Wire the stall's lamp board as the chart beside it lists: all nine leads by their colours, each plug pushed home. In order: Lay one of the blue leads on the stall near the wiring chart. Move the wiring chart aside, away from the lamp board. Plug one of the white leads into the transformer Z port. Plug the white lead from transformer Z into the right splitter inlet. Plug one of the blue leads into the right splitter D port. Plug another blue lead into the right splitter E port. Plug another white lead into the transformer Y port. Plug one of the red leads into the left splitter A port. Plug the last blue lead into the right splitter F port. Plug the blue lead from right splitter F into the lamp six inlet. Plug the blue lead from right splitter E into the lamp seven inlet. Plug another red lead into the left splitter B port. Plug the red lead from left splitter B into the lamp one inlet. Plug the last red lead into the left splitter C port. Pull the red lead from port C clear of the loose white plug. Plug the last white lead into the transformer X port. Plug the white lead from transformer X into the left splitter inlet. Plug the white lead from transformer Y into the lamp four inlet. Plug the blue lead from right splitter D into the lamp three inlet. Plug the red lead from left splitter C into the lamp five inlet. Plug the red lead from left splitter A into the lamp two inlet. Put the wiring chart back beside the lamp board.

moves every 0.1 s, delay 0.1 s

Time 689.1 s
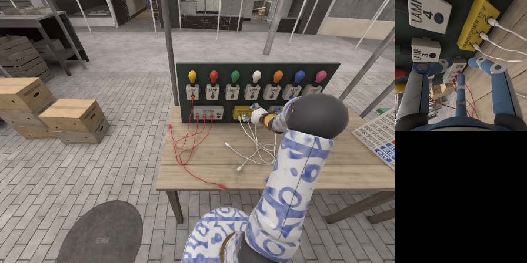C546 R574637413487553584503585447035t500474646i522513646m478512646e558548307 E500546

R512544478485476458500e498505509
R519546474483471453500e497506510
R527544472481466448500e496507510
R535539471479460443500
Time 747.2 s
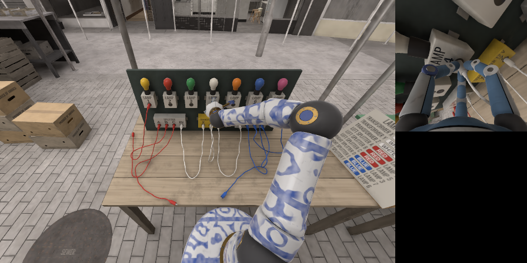C546 R522627423500541591500591459010t500488645i511507645m488507646e567557314 E500546

hold
hold
hold
Rt500514492i483490489m519490488
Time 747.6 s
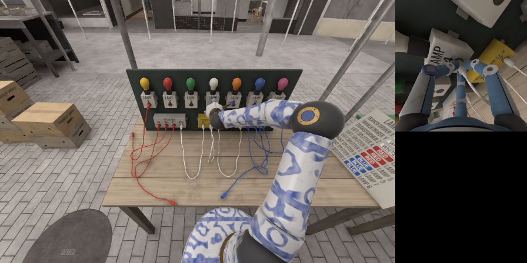C546 R522627422500540591500591460014t500485646i513507646m487507647e567557314 E500546

Rt500499500i499500500m501500500
Ri501500500m499500500
Rt500499500i501501500m499501500
R500501501t500499499i501501499m499501499
Rt500499500i502502500m498501500
Rt500491500i508505500m491505500
Rt500489501m492505500
Rt500490501m494504500
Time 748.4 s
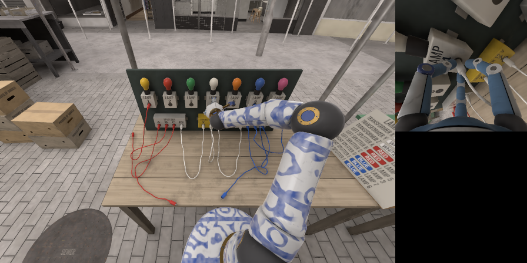C546 R522627422500541591500591459029t500477646i519511646m480511647e567558314 E500546

Rt500497501i503502501
R500498498t500498501
R500495493
R500490483t500498500
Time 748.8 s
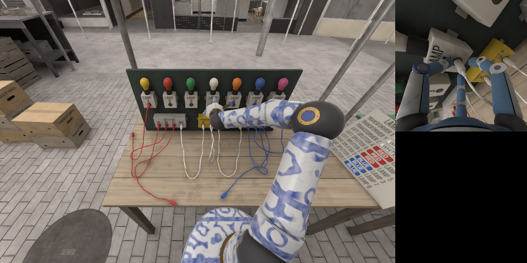C546 R522626420500541591500591459035t500474647i522513647m478513647e567556313 E500546

R500484471t500499500
R500480464t500501500
R500479462t500501500
R500484470
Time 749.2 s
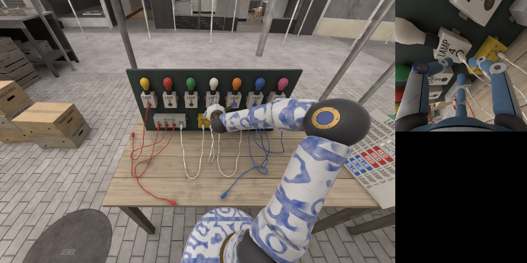C546 R522618406500540592500592460035t500474647i522513647m478513647e565546300 E500546

R500493485
R500499497
hold
hold
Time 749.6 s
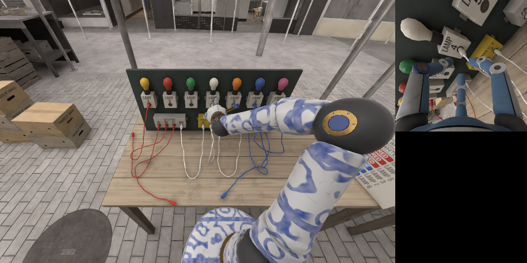C546 R522617403500541591500591459035t500474647i522513647m478513647e564544296 E500546

R499500499
R496502499500496498500
R489505497499490495500
R480510494498482491500
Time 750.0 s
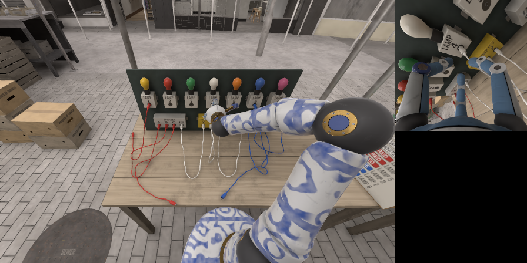C546 R520618403496541591505591459035t500474647i522513647m478513647e564544296 E500546

R472516488498474487500
R467523480497467483500
R466529469497461480500
R468537457497455476500e515507501
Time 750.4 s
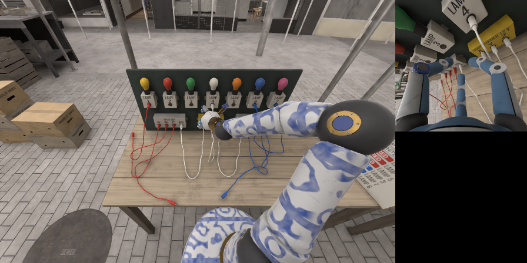C546 R506628395469549581543583466035t500474647i522513647m478513647e568546297 E500546

R474544446497451473500e515507501
R485549436496448471500e517509501
R500552429496446469500e520510500
R517553426497445468500e520511500
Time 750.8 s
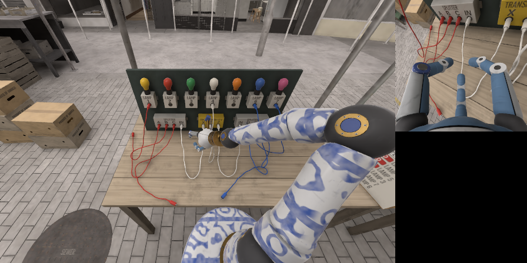C546 R499651364447574541585550519035t500474647i522513647m478513647e574549297 E500546

R533551430498447467500e519511500
R544545437498449468500e518511500
R553538448498453469500e516510500
R556530460498458471500e513509500
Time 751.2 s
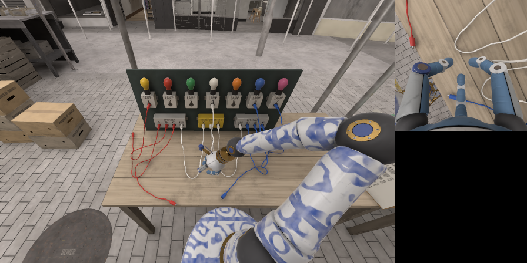C546 R515668341465593511570519569035t500474647i522513647m478513647e581553296 E500546

R555522471499464474500e511508499
R549515481499470478500e508506500
R539510489499477482500e505505501
R528506494500484486500e503503502
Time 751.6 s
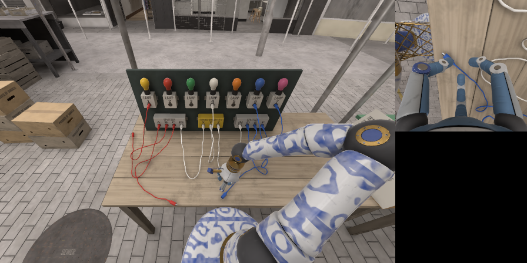C546 R536675332492600500537503593035t500474647i522513647m478513647e586556295 E500546

R516503497500491492500e501502501
Re499500501
hold
hold
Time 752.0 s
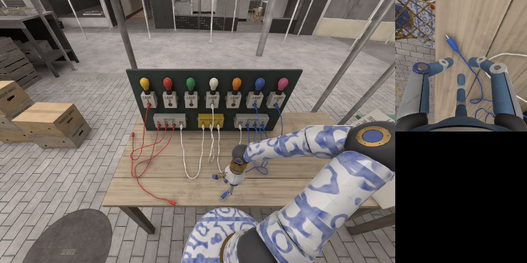C546 R541676331499600500530500595035t500474647i522513647m478513647e586556295 E500546

hold
R501517500500495499500t500503500i498499500m502499500
R501534500500490499500t500504499i495497498m505497498e504522528
R500533500500491500500t500502500i498499500m502499500
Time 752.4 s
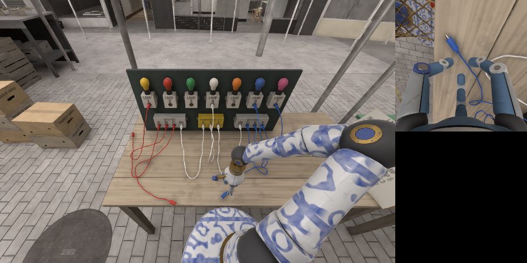C546 R541683331500600500523500597031t500477646i520512646m480512646e587560301 E500546

R500522499t500504499i494497498m505497498
R500514499t500508497i489494496m510494496
R500512500t500499501i501501501m499501501
R500507500
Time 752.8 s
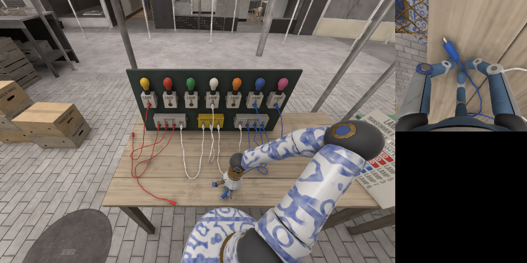C546 R541690331500600500520500598015t500483644i513508644m487508644e587565307 E500546

Rt500497503i503501503m497502503
Rt500499503i501500503m499500503
Rt500500502
Rt500501502i499499502m501499502
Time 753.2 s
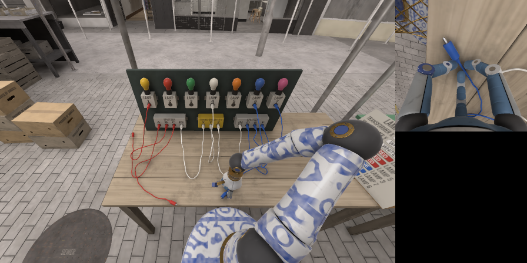C546 R541689331500600500520500598015t500484646i513508646m487508646e587565307 E500546

Rt500502501i498498501m502499501
Rt500503501m502498501
Rt500504501i497498501m503498501
Rt500504500i497498500m503498500
Rt500505500i497497500m503497500
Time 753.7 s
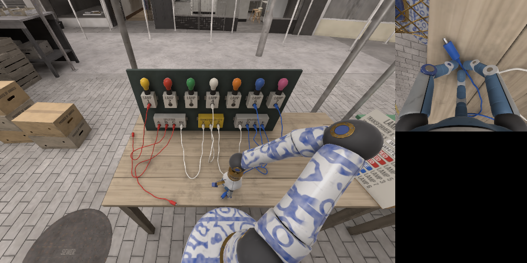C546 R541689331500600500520500598011t500486647i510507647m489507647e587565307 E500546

Rt500506500i496497500m504497500
Ri496497500
Rt500506500i495497500m505497500
Rt500507499i494496499m505496499
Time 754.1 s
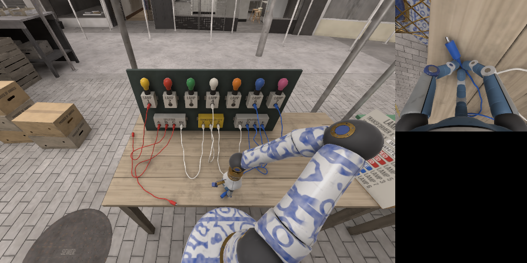C546 R541689331500600500520500598008t500488648i509506647m490507647e587565307 E500546

Rt500508499m506496499
Rt500509498i498498498m507496498
Rt500504498i498498498m505497498
Rt500510495i489493494m511493494
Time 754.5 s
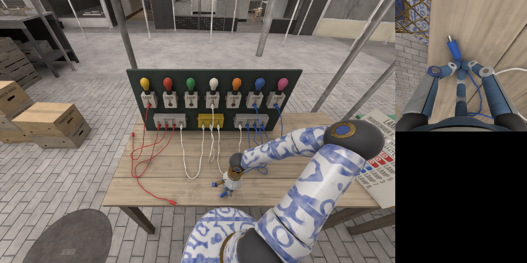C546 R541689331500600500520500598005t500490649i509506648m491506648e587564307 E500546

Rt500515492i482488489m517489489
R501507502t500520489i476486484m522487485
R501502501
R501497501t500518490i478487485
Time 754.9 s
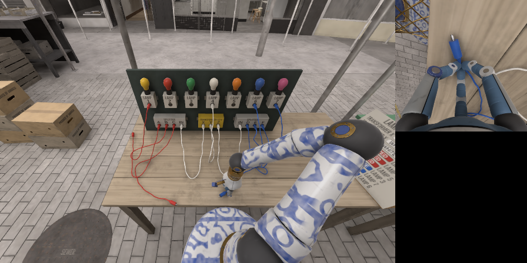C546 R541689331500600500520500598001t500492647i508504647m492504647e587564306 E500546

R500496501
hold
R500499500
hold
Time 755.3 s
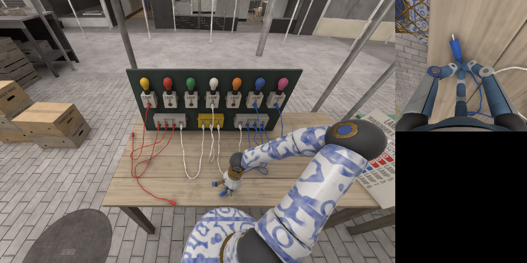C546 R541688331500600500520500598001t500492647i508504647m493504647e587563305 E500546

hold
hold
R492500500500507500500
R483501499500514500500e490501512
R478501499500517500500e487502515
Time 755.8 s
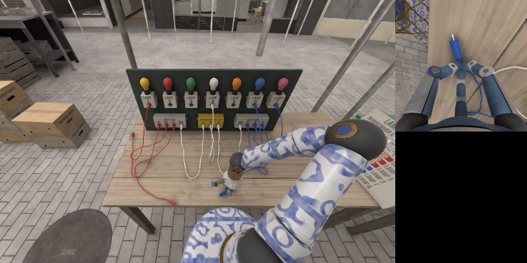C546 R537688331500600500529500596001t500492647i508504647m493504647e585564308 E500546

R478501498500517500500e486502514
R479500498500518500500e485501513
R479500498500518500500e485501513
R479501499500517500500e485502514
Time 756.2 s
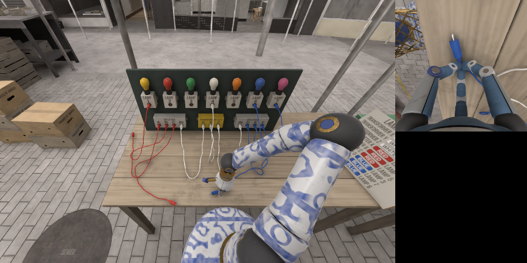C546 R530688330500600500550500587001t500492647i508504647m493504647e578564313 E500546

R477501499500517501500
R472501500500517501500
R467500500500518500500
R465500501500518500500e474506518
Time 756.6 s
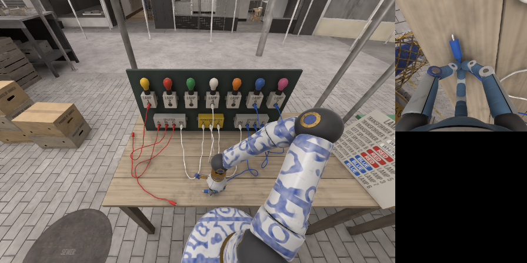C546 R519689330500600500570500572001t500492648i508504647m493504647e569565320 E500546

R467500501500517500500m519489486e477506516
R479500500500511500500t500508494i487493491m510494492
Rt500491498i505504497m492504498
Rt500480499i518511499m480512500
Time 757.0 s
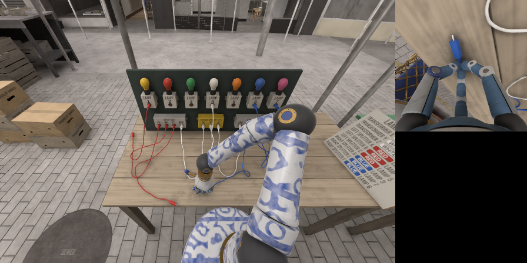C546 R508689330501600500582499557001t500491647i508504647m494503646e563567324 E500546

Rt500477500i520513500m477514501
Rm482511502
Rt500494500i507504501m492504501
R500500500
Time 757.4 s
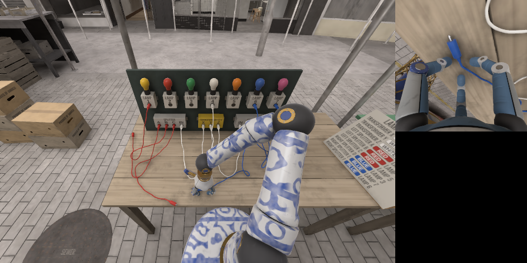C546 R508689330500600500582500557047t500468646i527516646m473516646e563567324 E500546

Rm501500500
hold
Rm501500500
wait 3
R500497500
R500485500
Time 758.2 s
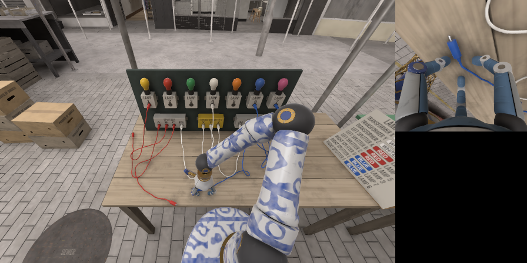C546 R508688330500600500582500557048t500468646i528516647m473516646e563566324 E500546

R500471500t500502500i497498500m502498500
R500457500t500505500i495497500m504497500e513476472
R500453500e516478469
R501468500t500501500i499499500m501500500e511486479
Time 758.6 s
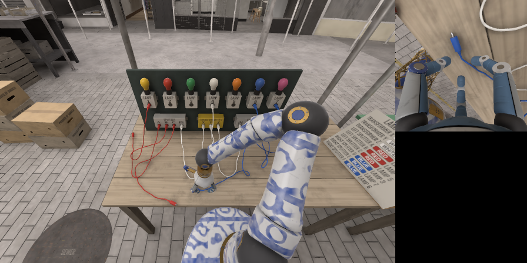C546 R508673331500600501582499557040t500472646i524514647m476514646e567557314 E500546

Rt500504499i493496498m506497498e504495493
R499499501t500502500i499499500m502499500
Rt500505499i494496498m506497498
Rt500499501i501501501m499501501
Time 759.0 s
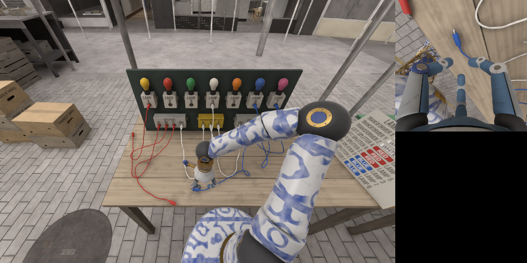C546 R508670330500600500582499557033t500475646i521512646m479512646e568556312 E500546

Rt500499501i502501501 B500505500
Ri503502501 B500514500
B500524499
B500533499
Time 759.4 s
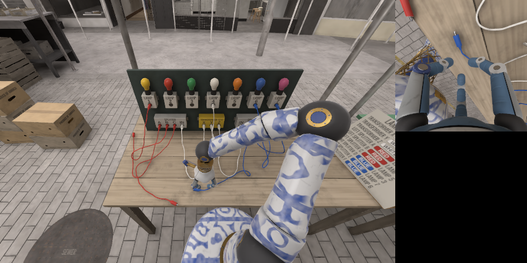C546 R508670331500600500582500557035t500474647i522512647m478513646e568556312 E500546

B499540499
B499546498
B500549498
B500550498
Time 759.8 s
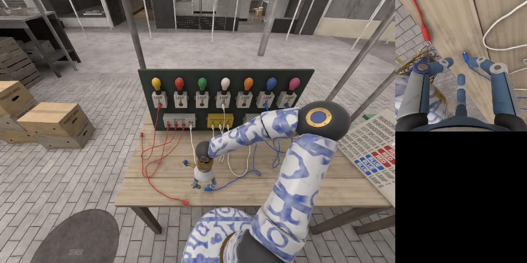C546 R508670331500600500582500557035t500474647i522513647m478513646e565556312 E500546

B499549499
B499545499
B500539499
B500532499
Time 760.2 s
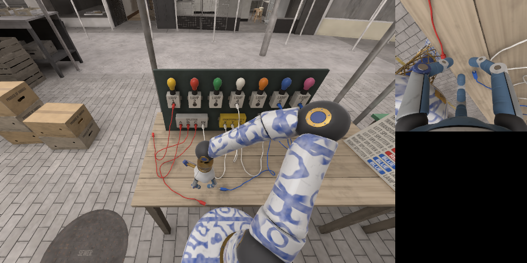C546 R508670331501600500582499557035t500474647i522513647m478513646e567556312 E500546

B500523499
B499512500
hold
hold
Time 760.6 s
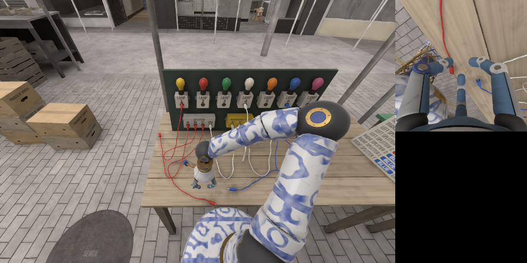C546 R508670330501600500582499557035t500474647i522513647m478513646e568556312 E500546

hold
hold
R501500500
R505501502498502501500
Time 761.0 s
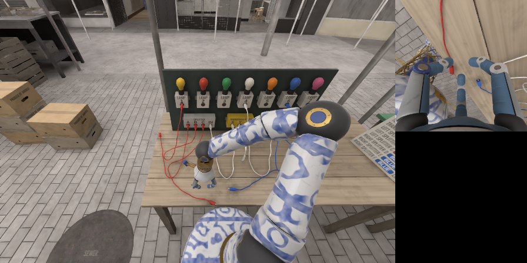C546 R508670331500600500582499557035t500474647i522513647m478513646e568556312 E500546

R512503505496505502500e518510500
R521505507493508504500e530517498
R529506509491510507500e541523494
R535508509489513510500e551530488
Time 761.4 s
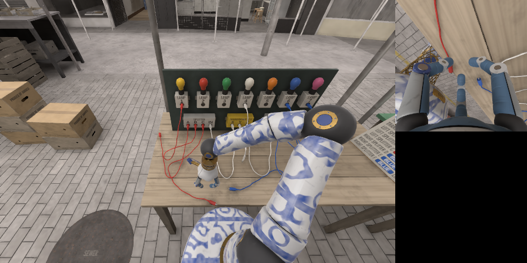C546 R514671332496600493587507549035t500474647i522513647m478513646e579562311 E500546

R541509508488515512500e557537480
R545509506488516515500e561543469
R547508504489517519500e560547458
R548507501492518522500e556550446
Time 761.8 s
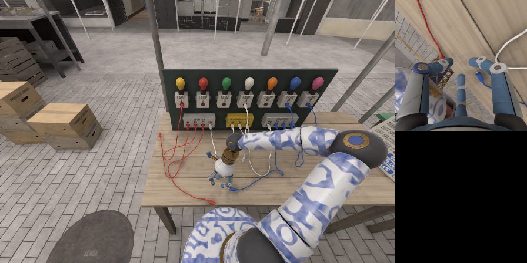C546 R533675335469593479591535523035t500474647i522513647m478513646e604579298 E500546

R548506498495518523500e548551437
R547504495498518524500e538551431
R543503494501517524500e526549433
R539501493504516522500e516546435
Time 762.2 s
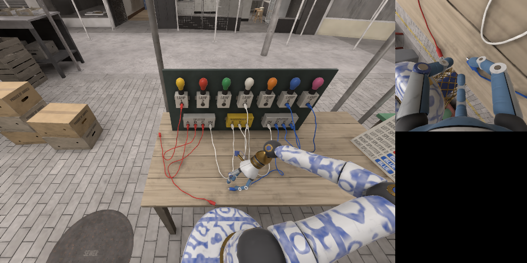C546 R549677334439578486578562501035t500474647i522513647m478513646e621601271 E500546

R534500493505514519500e507540444
R528499493506512515500e501534454
R521500494505509511500e499526464
R514499496504506507500
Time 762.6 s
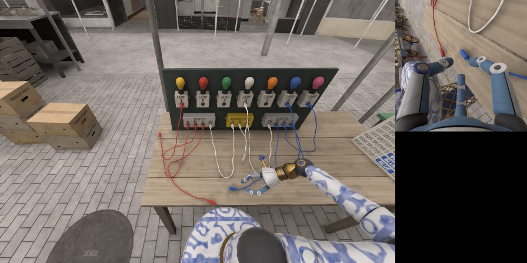C546 R562675332420560505559580494035t500474647i522513647m478513646e622614250 E500546

R506500498
hold
hold
hold
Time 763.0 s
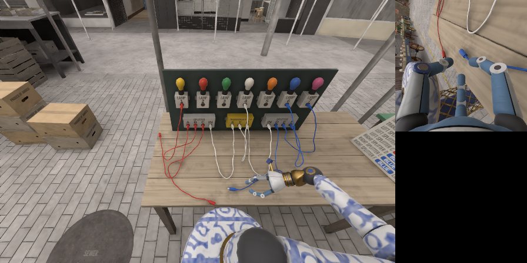C546 R565676331418556510556583494035t500474647i522513647m478513646e622617247 E500546

R498501500
R486507501
R472514502e501507507
R465517503e501510511
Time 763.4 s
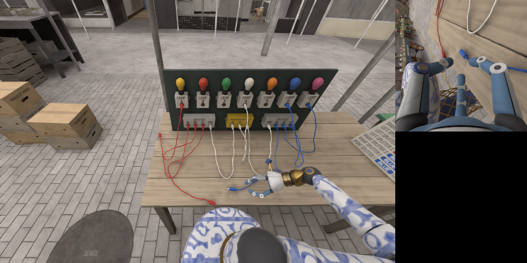C546 R559679331418556509556583493035t500474647i522513647m478513646e622618249 E500546

R467516503e501510511
R480510501
R492503500
R499500500
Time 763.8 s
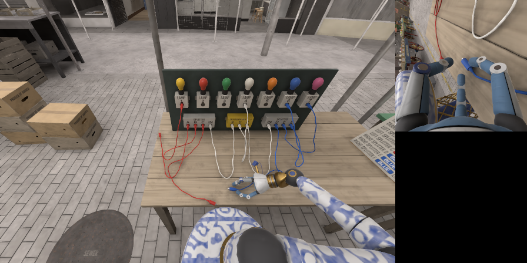C546 R550683332418556509556583494035t500474647i522513647m478513646e622621253 E500546

hold
R500501500
R496506500
R492511500
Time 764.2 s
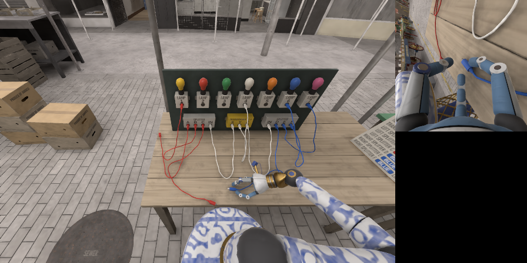C546 R549684332418556510556583494035t500474647i522513647m478513646e622621253 E500546

R494513500
R498512500
R500511500
R500511500
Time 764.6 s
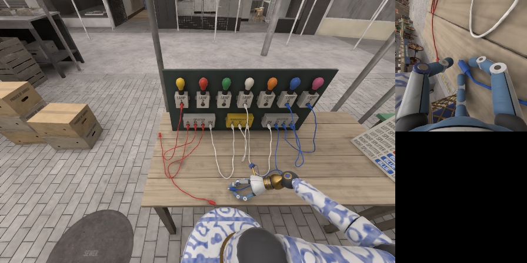C546 R548689332418556510555583494033t500474647i522510646m478510646e622623255 E500546

R499509500t500504500i498503501m502503501
Rt500506500i496504502m504504502
Rt500506500i495505502
Rt500506500i494505502m505505502
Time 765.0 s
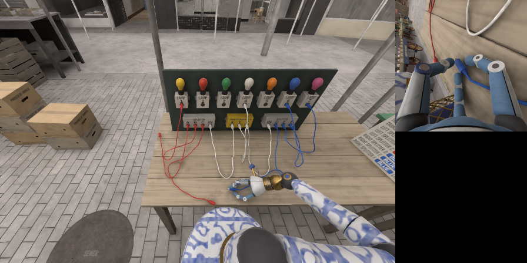C546 R548690332418556510556583494027t500479647i521503645m479504645e622624255 E500546

Rt500506500i493505501m506505501
Rt500506500i493505501m506505501
Rt500506500i493504501m506505501
Rt500501499i493504501m506505501
